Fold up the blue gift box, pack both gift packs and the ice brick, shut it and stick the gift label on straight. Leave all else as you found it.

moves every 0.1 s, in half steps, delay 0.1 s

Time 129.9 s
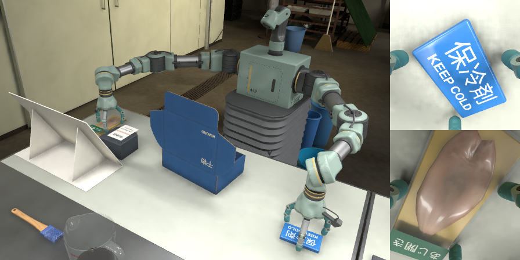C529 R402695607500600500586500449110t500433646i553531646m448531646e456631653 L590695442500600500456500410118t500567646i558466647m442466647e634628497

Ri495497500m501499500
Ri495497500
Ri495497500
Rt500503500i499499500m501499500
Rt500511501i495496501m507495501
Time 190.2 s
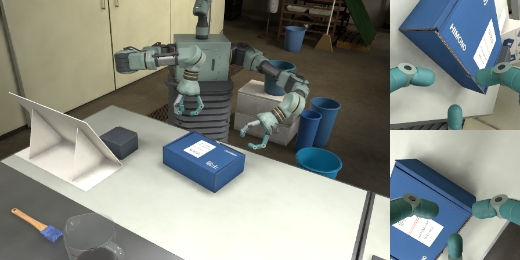C529 R493657564487598484563521575042t500472632i525515633m475515633e432610586 L553671541422559481457426449050t500533634i529483634m472484634e621643620

hold
hold
hold
hold
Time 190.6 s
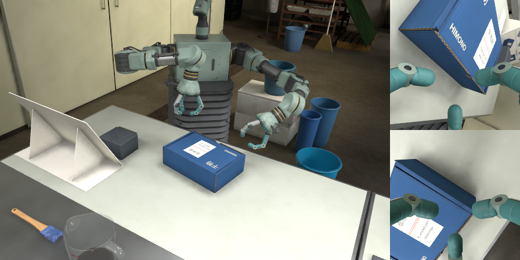C529 R493657564487598484563520575042t500472632i525515633m475515633e432610586 L553671541422559481457426449050t500533634i529483634m472484634e621643620

hold
hold
hold
hold
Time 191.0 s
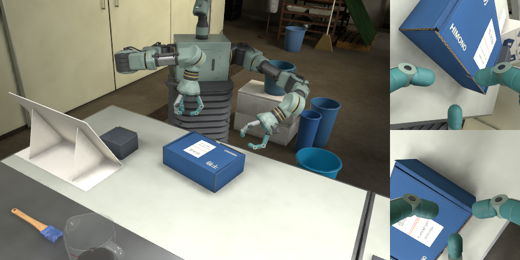C529 R493657564487598484563520575042t500472632i525515633m475515633e432610586 L553671541422559481457426449050t500533634i529483634m472484634e621643620

done
